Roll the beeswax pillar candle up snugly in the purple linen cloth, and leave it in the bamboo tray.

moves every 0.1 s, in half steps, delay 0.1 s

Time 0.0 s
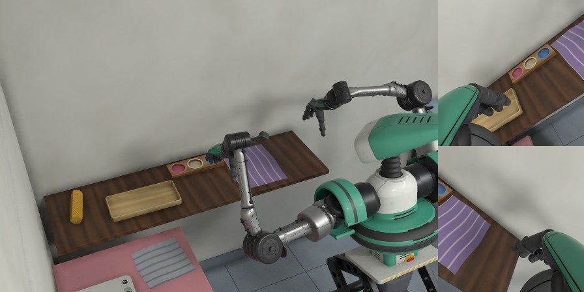C538 R592774635501600500457500590096t515488623i521606624m504606625r487607622l472604602e682744642 L510774570500600499542499409096t515512623i521394624m504394625r487393622l472396602e537793503

hold
B501504500
B504513499
B509526498
B514538497
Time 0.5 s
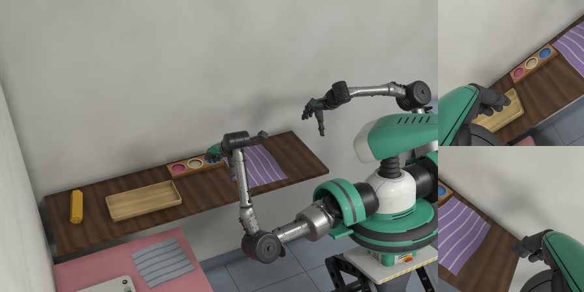C538 R590773634500600500457500590096t515488623i521606624m504606625r487607622l472604602e679744641 L507773570500600499542499409096t515512623i521394624m504394625r487393622l472396602e534793503

B517548496
B519554495
B520558495
R502498499 L502498499 B520559495
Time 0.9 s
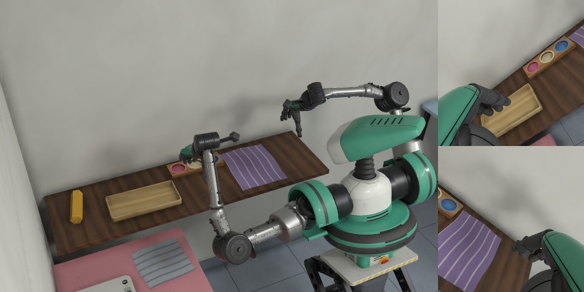C538 R567774633501600500458500591096t515488623i521606624m504606625r487607622l472604602e660744639 L484774570500600499541499409096t515512623i521394624m504394625r487393622l472396602e513793503

B520557495
B518551496
B515543497
B511532498
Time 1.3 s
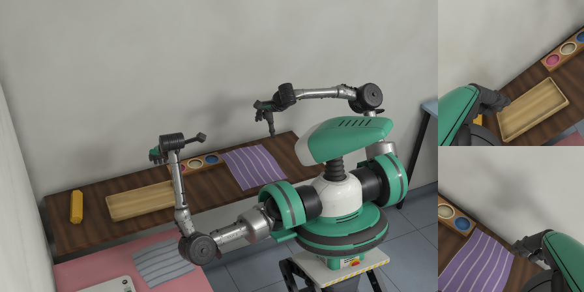C538 R544774632501600500459500591096t515488623i521606624m504606625r487607622l472604602e636744636 L459774569501600499540499408096t515512623i521394624m504394625r487393622l472396602e488793502

B507519498
hold
hold
hold
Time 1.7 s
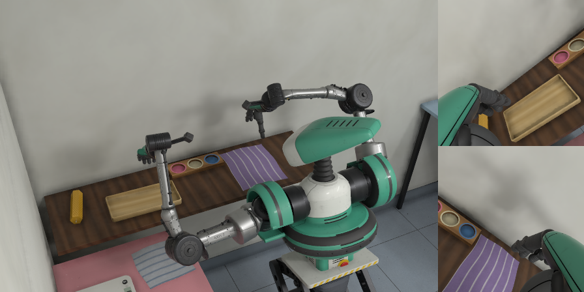C538 R537774631501600500460500592096t515488623i521606624m504606625r487607622l472604602e627744636 L453774569501600499539499408096t515512623i521394624m504394625r487393622l472396602e478793502

hold
hold
hold
hold
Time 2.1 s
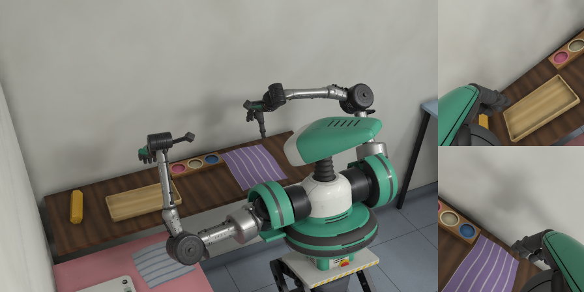C538 R537774631501600500460500592096t515488623i521606624m504606625r487607622l472604602e627744636 L453774569501600499539499408096t515512623i521394624m504394625r487393622l472396602e478793502

hold
hold
hold
E499501
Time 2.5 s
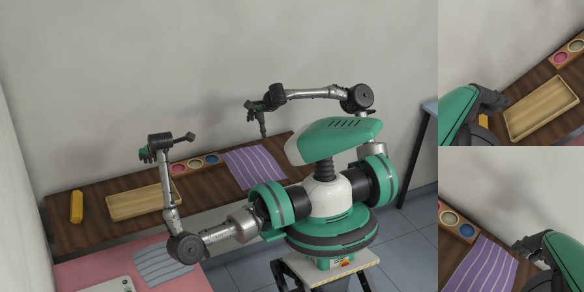C538 R538773631501600500460500592096t515488623i521606624m504606625r487607622l472604602e627744636 L453773570500600499539499408096t515512623i521394624m504394625r487393622l472396602e478793502

E486511
E459530
E430551
E414562
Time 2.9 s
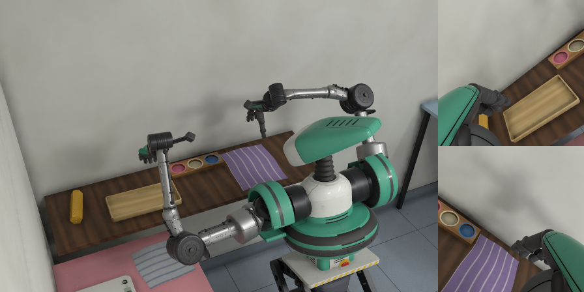C538 R538773631501600500460500592096t515488623i521606624m504606625r487607622l472604602e627744636 L453774570500600499539499408096t515512623i521394624m504394625r487393622l472396602e478793502

E422557
E448537
hold
hold
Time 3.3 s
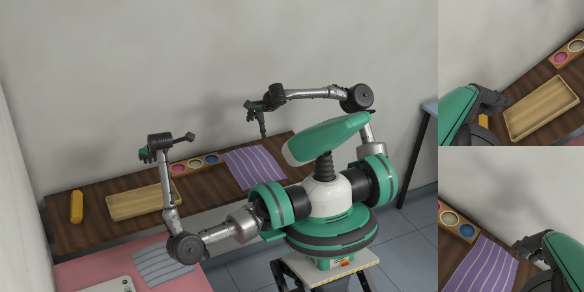C538 R538773631501600500460500592096t515488623i521606624m504606625r487607622l472604602e627744636 L453774570500600499539499408096t515512623i521394624m504394625r487393622l472396602e478793502

hold
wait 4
L498500499
L496502499500498500500
L489506498501494498500
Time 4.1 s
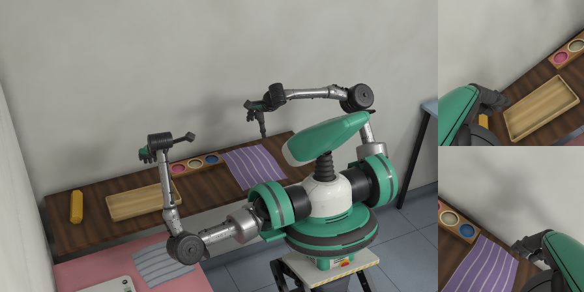C538 R538773631501600500460500592096t515488623i521606624m504606625r487607622l472604602e627744636 L453774569500600499539499408096t515512623i521394624m504394625r487393622l472396602e478793502

L482508498501492498500
L478512497501490498500e497512501
L473516496501488498500e499514502
L467520494501486498500e498516499
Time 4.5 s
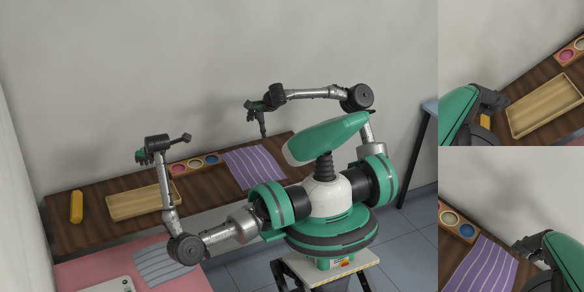C538 R538773631501600500460500592096t515488623i521606624m504606625r487607622l472604602e628744636 L450776569502600500544499410096t515512623i521394624m504394625r487393622l472396602e478794502

L463526494501484496500e501514498
L461528493501484496500e499516497
Re502502501 L457534492501482496500e502520501
L451538493501480496500e501522506
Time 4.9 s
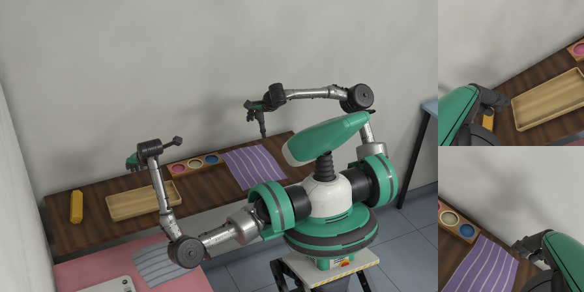C538 R538774631501600500460500592096t515488623i521606624m504606625r487607622l472604602e627744636 L441782568505600501555498417096t515512623i521394624m504394625r487393622l472396602e479799502

L450544495499478497500e501526506
L450552495498478496500e500530507
L449556496498478496500e500528507
L448564501496478495500e500528507
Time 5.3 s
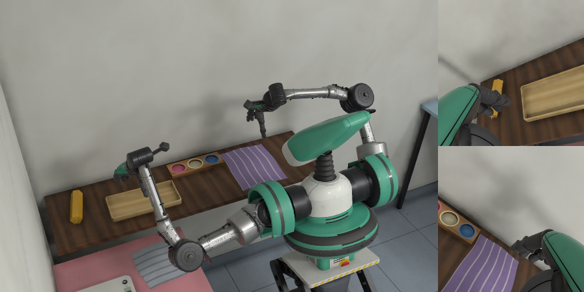C538 R538773631501600500460500592096t515488623i521606624m504606625r487607622l472604602e628744636 L432790567508600501566496425096t515512623i521394624m504394625r487393622l472396602e478803503

L451568505496480495500e497530515
L454570510496482495500e498534518
L457572514495482497500e496534524
L459578520492484497500e496536527
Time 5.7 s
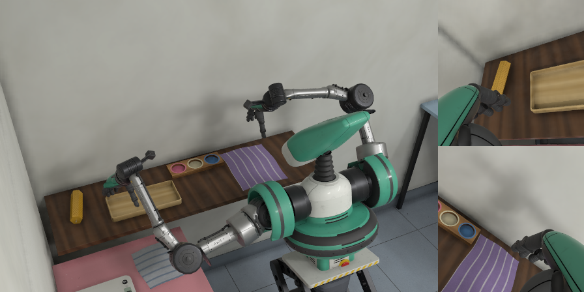C538 R538773631501600500460500592096t515488623i521606624m504606625r487607622l472604602e627744636 L420806568512599500577490437096t515512623i521394624m504394625r487393622l472396602e478811507

L463576528491486499500e496534531
L468576536490488500500e495532535
L472570544489490505500e494530540
L478568550488492506500e494530544
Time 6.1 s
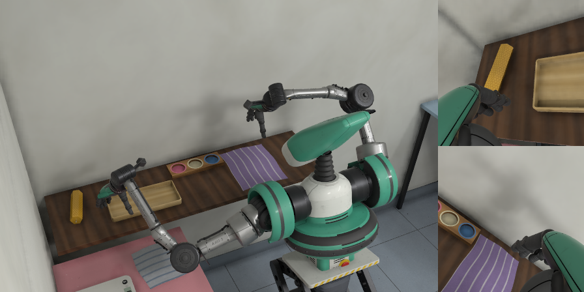C538 R538773631501600500460500592096t515488623i521606624m504606625r487607622l472604602e627744636 L413821573514599495582486445096t515512623i521394624m504394625r487393622l472396602e477815512

L483562556488494506500e493526546
L487554561489496509500e493520549
L488544567488498514500e495516550
L485534567489498516500e494510551
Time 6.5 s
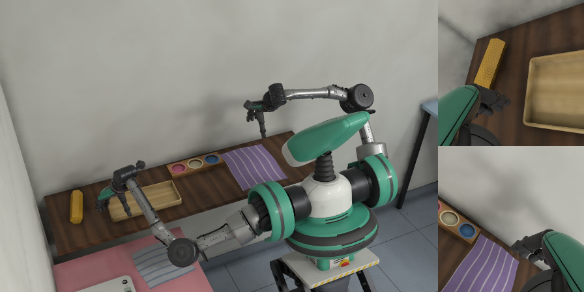C538 R538773631501600500460500592096t515488623i521606624m504606625r487607622l472604602e628744636 L408835586509599486586485451096t515512623i521394624m504394625r487393622l472396602e475821525

L480528564490494518500e492504550
L466518557494486520500e490494546
L453512548500478522500e490486542
L445506535504472522500e491482538
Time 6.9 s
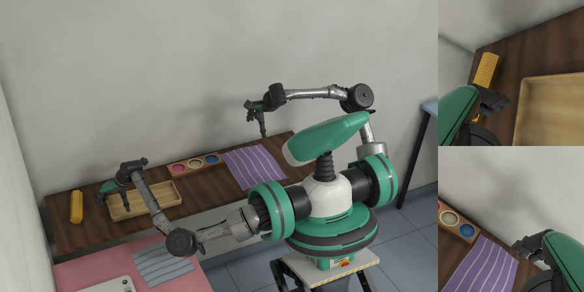C538 R538774631501600500460500592096t515488623i521606624m504606625r487607622l472604602e627744636 L403840597499598479590491456096t515512623i521394624m504394625r487393622l472396602e473821533

L440498527507470525500e491478530
L440494520512468525500e492478526
L442488514513470526500e492478522
L444484507515472525500e495476518
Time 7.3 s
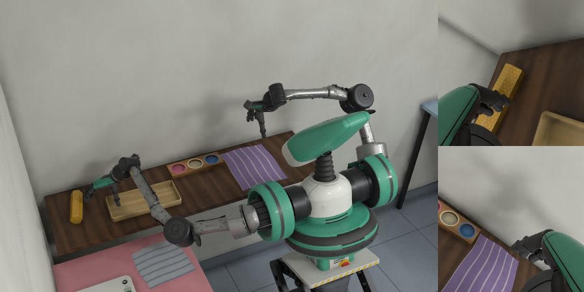C538 R538774631501600500460500592096t515488623i521606624m504606625r487607622l472604602e627744636 L391841603487597481597508477096t515512623i521394624m504394625r487393622l472396602e471816541

L446482501515474525500e494476515
L449478496515476525500e495478514
L453476494513478524500e496480512
L458474493512482521500e498480511
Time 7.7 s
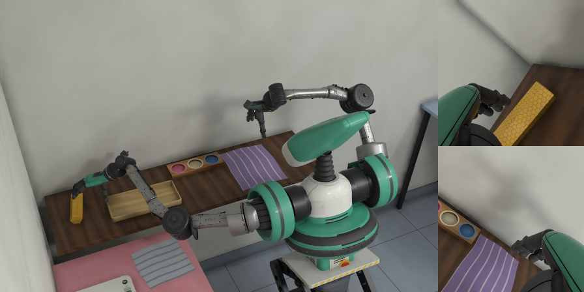C538 R538774631501600500460500592096t515488623i521606624m504606625r487607622l472604602e627744636 L379837604473595487596527497096t515512623i521394624m504394625r487393622l472396602e470811545

L462476491511486520500e498484506
L470476491509488518500e498486503
L475480490507490515500e498488503
L478482492506492512500e499490504
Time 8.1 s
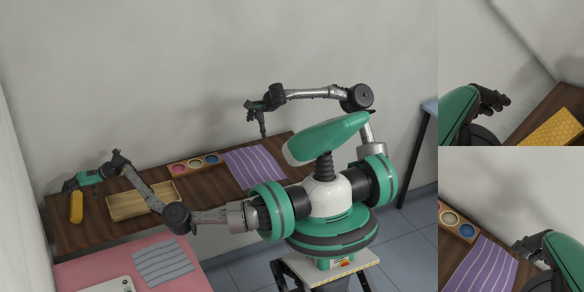C538 R538774631501600500460500592096t515488623i521606624m504606625r487607622l472604602e627744636 L369831602460591491591541511096t515512623i521394624m504394625r487393622l472396602e469807547

L484486491504494508500e501494503
L491490496504498505500e500496500
hold
hold
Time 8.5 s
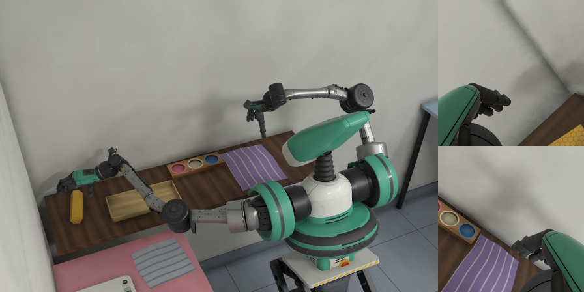C538 R538773631501600500460500592096t515488623i521606624m504606625r487607622l472604602e627744636 L366829601456589492588545515096t515512623i521394624m504394625r487393622l472396602e469806548

hold
L496518499499496502500t500495501i500505501m500506500r500506500l500504502
L493536500499492502500t500489501i500511501m500511500r500511500l500508504
L494544501t500489501i500512501m500512500r500512500l500508504
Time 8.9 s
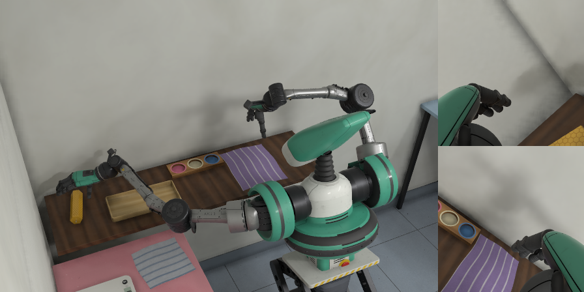C538 R538773631501600500460500592096t515488623i521606624m504606625r487607622l472604602e627744636 L365832601455589491587546518092t515507624i521400625m504399625r488399622l472399604e470807550

L497536501t500488500i500512500m500512500r500512500
L500530500t500494501i500502500m500501500r500506500l501505502
L501526498t500480500i500509500m500505500r500505500l501505502
L501526498t500498500i500502500
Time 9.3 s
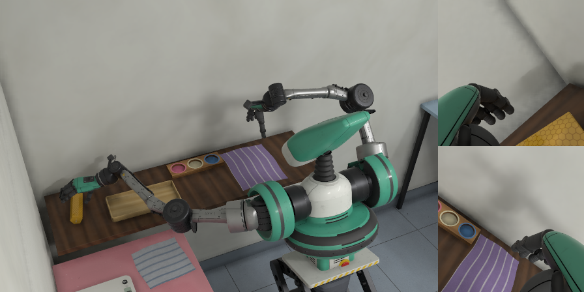C538 R538773631501600500460500592096t515488623i521606624m504606625r487607622l472604602e627744636 L365839601455589490587546518073t515497625i521409626m504407625r488409622l472406607e470809551

L500526500t500487499i500508500m500505500
L500524500t500507499i500498500m500502500
L500522500
L500514500t500508500
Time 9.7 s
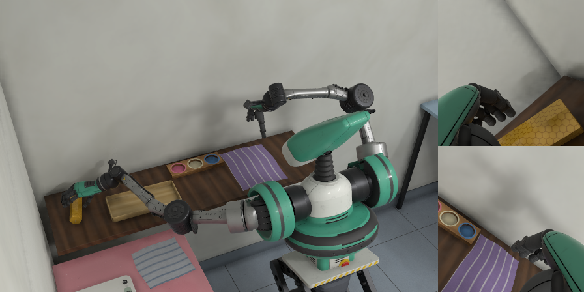C538 R538773631501600500460500592096t515488623i521606624m504606625r487607622l472604602e627744636 L365844601455589490587546518061t515489624i521414626m504412625r488411622l473409608e470811551

hold
hold
Lt500495500i500504500m500505500r500505500l500507501
hold
Li500504500m500505500r500505500l500506500
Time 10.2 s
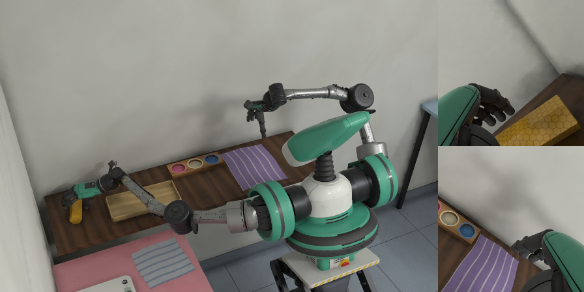C538 R538773631501600500460500592096t515488623i521606624m504606625r487607622l472604602e627744636 L365845601455589490587546518065t515493624i521412626m504413625r488412622l473410609e471811551

Lt500496500i500504500m500505500r500505500l500504500
Lt500496500i500504500m500505500r500505500l500504500
Lt500496500i500504500m500505500r500505500l500505500
Lt500496500i500505500m500505500r500505500l500505500
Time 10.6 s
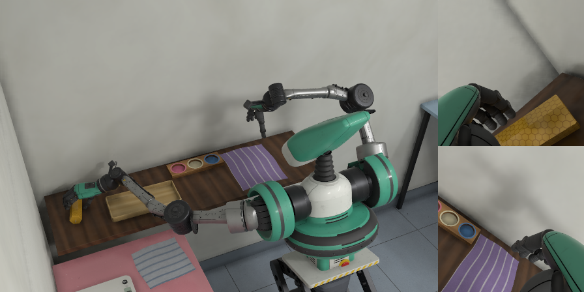C538 R538773631501600500460500592096t515488623i521606624m504606625r487607622l472604602e627744636 L365846601455589490587546518053t515487624i521418626m504419625r488419622l473418609e471811551

Lt500496500i500505500m500505500r500505500l500504500
Lt500496500i500505500m500505500r500505500l500505500
Lt500496500i500506500m500505500r500505500l500505500
Lt500501500i500506500m500505500r500505500l500505500
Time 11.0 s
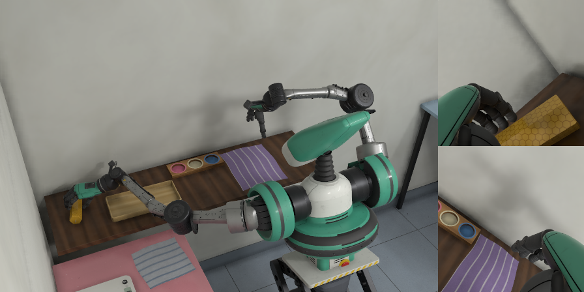C538 R538773631501600500460500592096t515488623i521606624m504606625r487607622l472604602e627744636 L365846601455589490587546518044t515483624i521423626m504426625r488425622l473424609e471811551

Li500506500m500505500r500505500l500505500
Li500506500m500501500r500505500l500505500
Li500506500m500499500r500505500l500505500
Lt500493499i500503499m500502499r500503500
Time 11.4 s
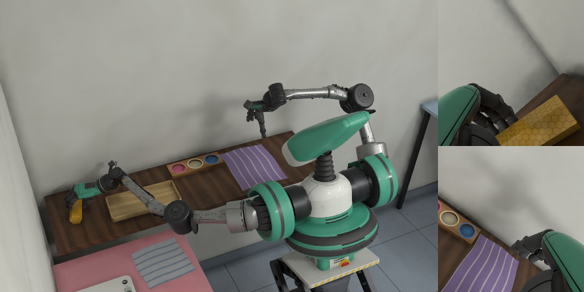C538 R538773631501600500460500592096t515488623i521606624m504606625r487607622l472604602e627744636 L365845601455589490587546518039t515484625i521430626m504430626r488430622l473430609e471811551

Lt501484498i500506498m500504499
Lt501476495i500510497m500507498r500503499
Lr500504499
Lt502476495i499512497m500507498l500502500
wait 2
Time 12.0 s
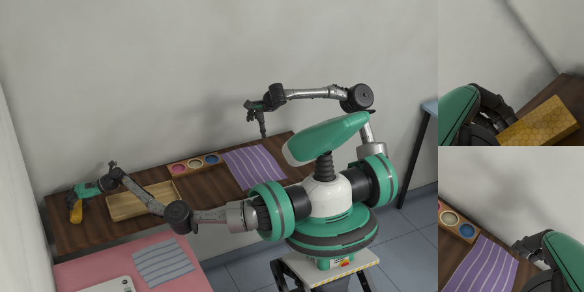C538 R538773631501600500460500592096t515488623i521606624m504606625r487607622l472604602e627744636 L365845601455589490587546518036t515482624i521431625m504431625r487431622l473434609e471811551

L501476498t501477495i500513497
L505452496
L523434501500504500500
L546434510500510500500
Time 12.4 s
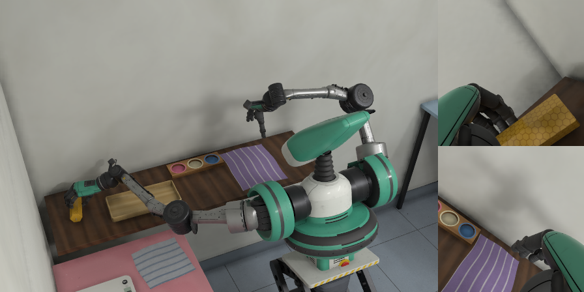C538 R538774631501600500460500592096t515488623i521606624m504606625r487607622l472604602e627744636 L365841601455589490587546518035t516482625i521431626m504431625r487432622l473435609e470810550

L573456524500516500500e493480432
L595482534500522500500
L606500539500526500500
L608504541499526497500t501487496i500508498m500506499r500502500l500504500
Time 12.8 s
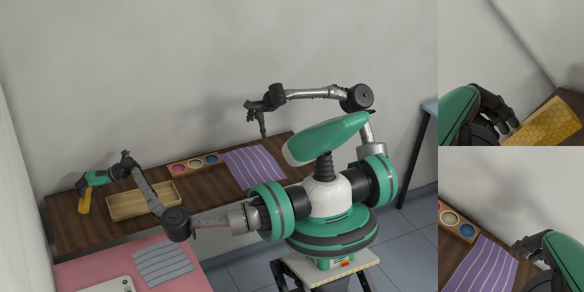C538 R538774631501600500460500592096t515488623i521606624m504606625r487607622l472604602e627744636 L379832606454589495588546509016t515469622i521439624m504435624r488435621l473435609e469806537

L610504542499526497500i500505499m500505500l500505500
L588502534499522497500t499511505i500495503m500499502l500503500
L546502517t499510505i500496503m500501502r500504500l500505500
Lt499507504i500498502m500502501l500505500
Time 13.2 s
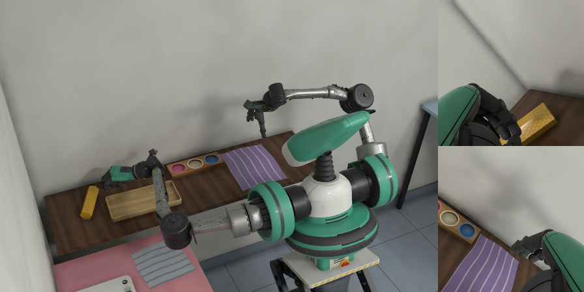C538 R538773631501600500460500592096t515488623i521606624m504606625r487607622l472604602e627744636 L401832615454589503588546493001t516459620i521445623m504441624r488437621l472440609e469803528

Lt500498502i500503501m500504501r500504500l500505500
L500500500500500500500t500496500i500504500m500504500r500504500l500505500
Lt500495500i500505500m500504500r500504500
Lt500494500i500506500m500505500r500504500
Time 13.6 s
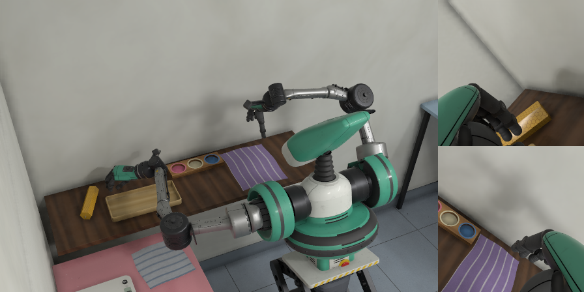C538 R538774631501600500460500592096t515488623i521606624m504606625r487607622l472604602e627744636 L402833615454589504589546492006t515465625i521444626m504443625r488442621l472445609e469803528

Lt500499500i500502500m500499500r500499500l500498500
L492498497499498497500t500508500i500489500m500491500r500492500l500489500
L482498495498498492500t500515500i500484500m500485500r500491500l500484500
L475496495501498488500t500518500i500480499m500484500r500488500l500481500
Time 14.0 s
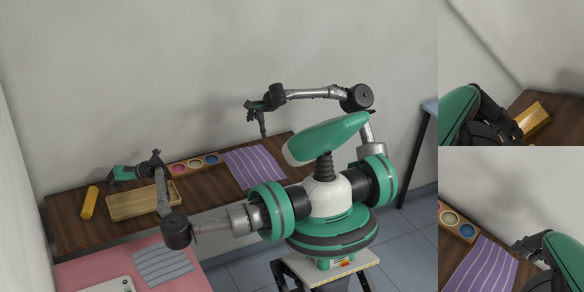C538 R538773631501600500460500592096t515488623i521606624m504606625r487607622l472604602e627744636 L402833615455589503589545492002t515462625i521447626m504444625r488442621l472444609e469803528

L473496493502496487500t500519500i500480499m500482500r500486501l498481500
L473498493499496487500t500519500i500481499m500483500r500482501l499481500
L473498493499496487500t500517500i500483500m500483500r500480500l501484499
L473496493499496487500
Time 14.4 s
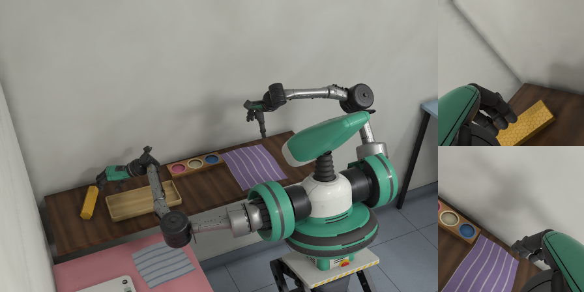C538 R538773631501600500460500592096t515488623i521606624m504606625r487607622l472604602e627744636 L396832614464593502593537494048t515485625i521422626m504422625r487425622l470420610e469804531

L476498493499498487500r500491499
L474498492501498488500r500497500
L474498492501496488500m500499500
L473496493501496488500
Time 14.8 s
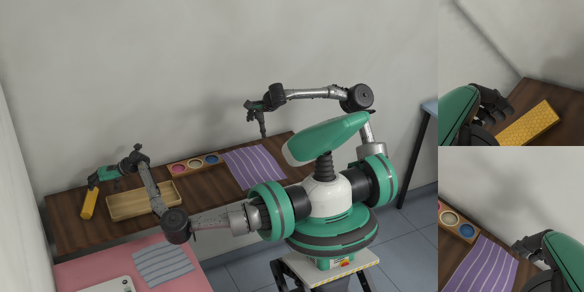C538 R538773631501600500460500592096t515488623i521606624m504606625r487607622l472604602e627744636 L391832612473596501596527496069t515496625i521411626m504411625r487410621l472410609e469805535

L475498495499496487500
L473498493499496487500
L473498493499496487500
L472498491501496488500
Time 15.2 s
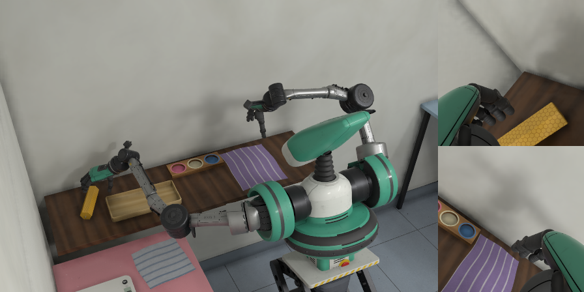C538 R538773631501600500460500592096t515488623i521606624m504606625r487607622l472604602e627744636 L386832611482598501598518499070t515496625i521411626m504411625r487410622l472410609e469806542

L474498492501496488500
L473498493501496488500
L473498493499498487500
L473498493498498489500
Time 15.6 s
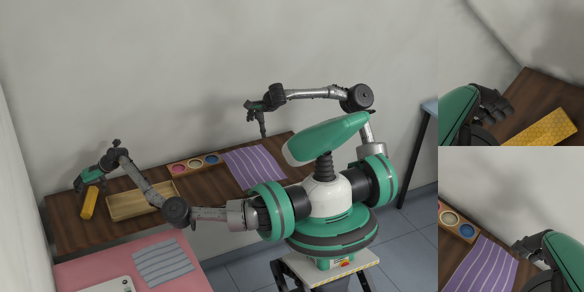C538 R538773631501600500460500592096t515488623i521606624m504606625r487607622l472604602e627744636 L380832609492600501600508502070t515496625i521411626m504411625r487410622l472410609e469804551

L476498496500496490500
L485498497499498494500
hold
hold
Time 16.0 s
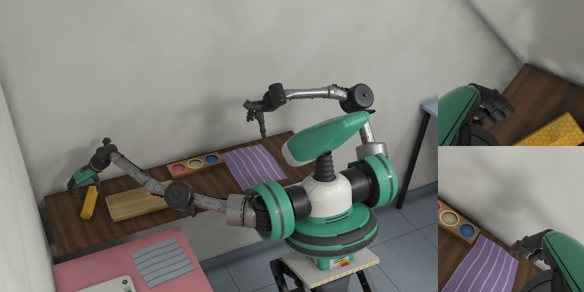C538 R538773631501600500460500592096t515488623i521606624m504606625r487607622l472604602e627744636 L376832608500600500600500503070t515496625i521411626m504411625r487410622l472410609e471796563

L500498500500498500500
hold
hold
L499516497500502500500m500501500r500501500l500499500
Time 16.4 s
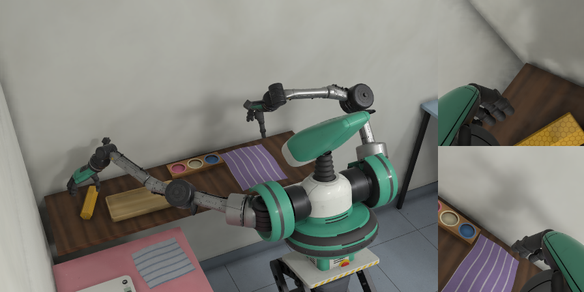C538 R538773631501600500460500592096t515488623i521606624m504606625r487607622l472604602e627744636 L375832608500600500600500504070t515496625i521411626m504411625r487410622l472410609e472796564

L499532497t500497500
L499542497500502500500t500489500i500505500m500503500
L501542498t500497500i500501500m500501500
L501544498500504500500t500502500
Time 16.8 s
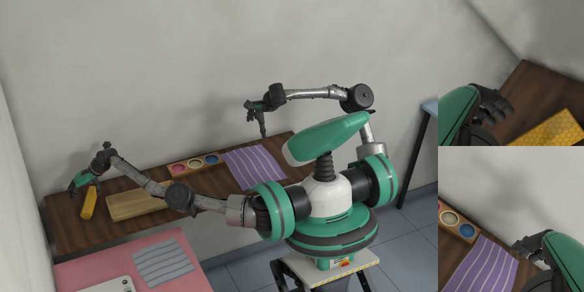C538 R538773631501600500460500592096t515488623i521606624m504606625r487607622l472604602e627744636 L375837608500600500600500502066t515493625i521412626m504412625r487411622l472409609e471799562

L501542498m500499500
L499540497
L501534498502502501500
L502520501
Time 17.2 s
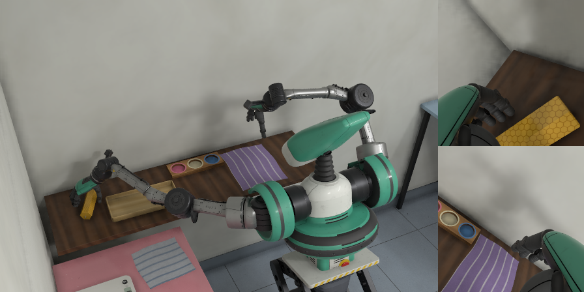C538 R538773631501600500460500592096t515488623i521606624m504606625r487607622l472604602e627744636 L375847607500600500600500500067t515494625i521412626m504412625r487411622l472409609e471805560

hold
L500498500
hold
Lt500499500i500501500m500503500r500502500l500503501
Lt500496500i500503500m500505500r500505500l500505500
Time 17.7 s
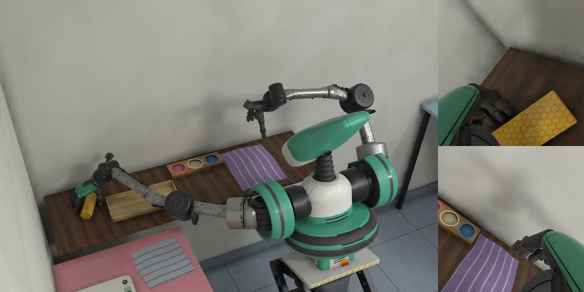C538 R538773631501600500460500592096t515488623i521606624m504606625r487607622l472604602e627744636 L376849607500600500600500500067t515494625i521412626m504412625r487411622l472409609e471805559

Lm500505500l500505500
Li500504500m500505500r500505500l500503500
Lt500497500i500504500m500505500r500505500l500505500
Lt500497500i500504500m500505500r500505500l500505500
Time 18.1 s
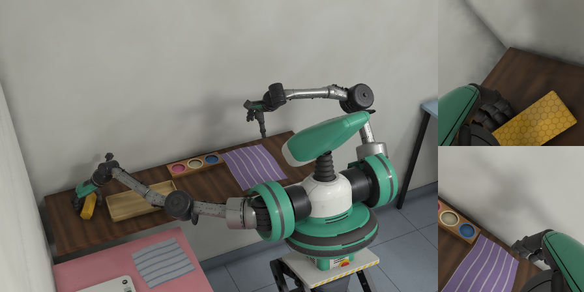C538 R538773631501600500460500592096t515488623i521606624m504606625r487607622l472604602e627744636 L376849607500600500600500500059t515491625i521416626m504418625r488417622l472415609e471805559

Lt500496500i500504500m500505500r500505500
Lt500496500i500504500m500505500r500505500l500504500
Lt500496500i500505500m500505500r500505500l500505500
Lt500496500i500505500m500505500r500505500l500505500
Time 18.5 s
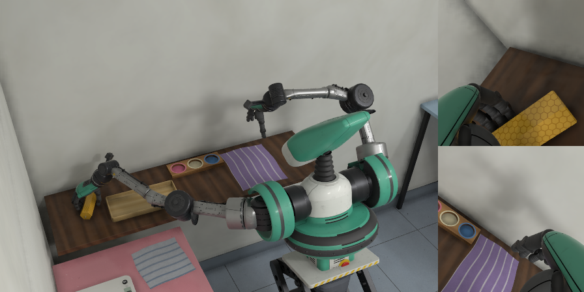C538 R538773631501600500460500592096t515488623i521606624m504606625r487607622l472604602e627744636 L376849607500600500600500500049t515487625i521421626m504424625r488423622l472421609e471805559

Lt500495500i500506500m500505500r500505500l500505500
Lt500495500i500506500m500505500r500505500l500505500
Lt500495500i500506500m500505500r500505500l500505500
Lt500500499i500506500m500502500r500501500l500505500
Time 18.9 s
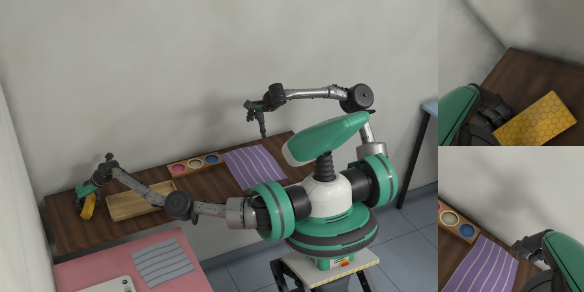C538 R538773631501600500460500592096t515488623i521606624m504606625r487607622l472604602e627744636 L376849607500600500600500500039t515483625i521428626m504430625r488428622l472428609e471805559

Li500506500m500500499l500505500
Lt500494499i500503499m500502499r500501499l500505500
Lt500484498i500505498m500504499r500502499l500501500
Lt501476496i500508498m500506499r500503499l501501500
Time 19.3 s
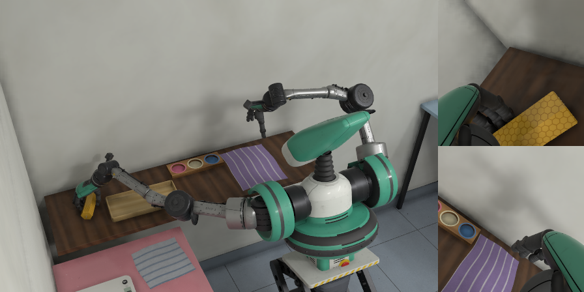C538 R538774631501600500460500592096t515488623i521606624m504606625r487607622l472604602e627744636 L375849607500600500600500500037t516483624i521432626m504431625r488430621l472433609e471805559

Lt501475494i500511497l501502500
Lt500478495i500512497m500507498l501502500
Li500513496
Li500513497m500507498r500503500l501503499
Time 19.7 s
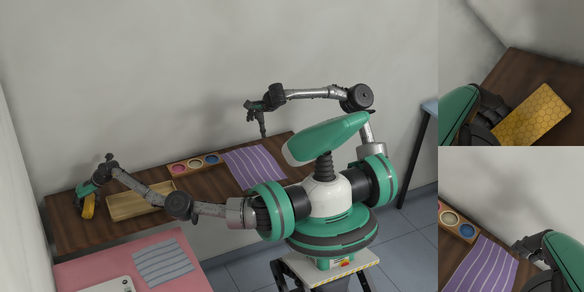C538 R538773631501600500460500592096t515488623i521606624m504606625r487607622l472604602e627744636 L375849607500600500600500500030t517477624i521432625m504433625r487431621l472432610e471805559

hold
hold
Lt499481496i499512497r501503499l501502500
hold
L501496498
